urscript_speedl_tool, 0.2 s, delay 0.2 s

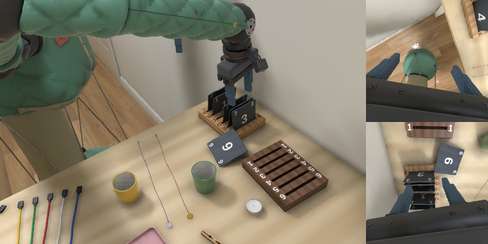R 107 515 677, 8 100 3, -72 7 -69, 62. L -52 485 963, 0 100 0, -12 0 -99, 110. Camera 684, -6 66 75, 100 10 0

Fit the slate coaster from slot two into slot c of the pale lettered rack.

speedl(in_tool([-0.024, 0.091, 0.008, 0.37, 0.38, -1.00]), a=5) # right
rq_move(8) # right
speedl(in_tool([-0.002, 0.000, -0.001, 0.00, 0.00, 0.00]), a=5) # left
rq_move(0) # left
